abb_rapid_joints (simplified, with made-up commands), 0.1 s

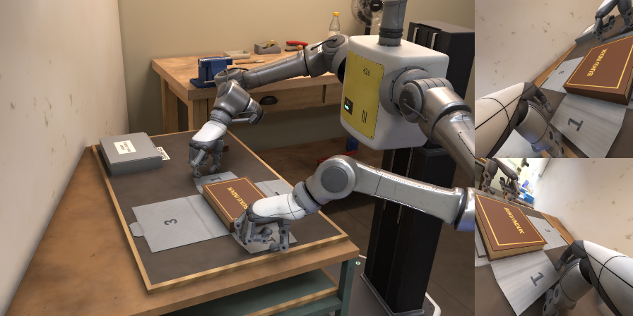R joints 64 34 -69 117 33 -66 58, 600 75 26, 13 11 -99, 74 65 17, 25, tips 15 22 123, 17 81 123, 7 47 80, -11 43 71. L joints -1 75 -2 128 59 -53 22, 544 426 28, 16 -5 -99, -93 33 -17, 26, tips 15 -22 123, 17 -80 123, 7 -47 80, -11 -43 71. Torso joints 626. Base. Camera 779 1190 605, -21 -88 -42, -97 23 2
T_ROB_R: MoveAbsJ [63.8,34.0,-68.7,117.2,33.3,-66.3,57.7], v10, fine, tool0;
T_ROB_R: g_MoveTo 24.9;
T_ROB_R: Set_thumb [15.0,22.4,122.9];
T_ROB_R: Set_index [16.8,80.5,123.4];
T_ROB_R: Set_middle [6.7,46.6,80.3];
T_ROB_R: Set_ring [-11.2,43.2,70.9];
T_ROB_L: MoveAbsJ [-1.5,74.8,-1.8,128.4,59.3,-52.7,22.5], v10, fine, tool0;
T_ROB_L: g_MoveTo 25.6;
T_ROB_L: Set_thumb [14.9,-21.8,122.6];
T_ROB_L: Set_index [16.6,-80.5,123.2];
T_ROB_L: Set_middle [7.1,-46.6,79.9];
T_ROB_L: Set_ring [-10.7,-43.4,71.2];
Set_torso [625.6];
Set_base [0.0,0.0,0.0];

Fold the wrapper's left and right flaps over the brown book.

T_ROB_R: MoveAbsJ [63.4,33.4,-69.1,116.5,32.4,-66.2,57.9], v50, fine, tool0;
T_ROB_R: g_MoveTo 25.7;
T_ROB_R: Set_thumb [15.0,21.4,121.9];
T_ROB_R: Set_index [16.4,80.5,123.3];
T_ROB_R: Set_middle [6.7,46.5,80.3];
T_ROB_R: Set_ring [-11.2,43.2,70.8];
T_ROB_L: MoveAbsJ [-1.4,74.0,-2.6,128.4,58.1,-52.7,22.7], v60, fine, tool0;
T_ROB_L: g_MoveTo 25.3;
T_ROB_L: Set_thumb [15.0,-22.5,122.4];
T_ROB_L: Set_index [16.1,-80.6,123.1];
T_ROB_L: Set_middle [7.1,-46.5,79.9];
T_ROB_L: Set_ring [-11.4,-43.4,71.4];
Set_base [0.2,0.1,0.0];
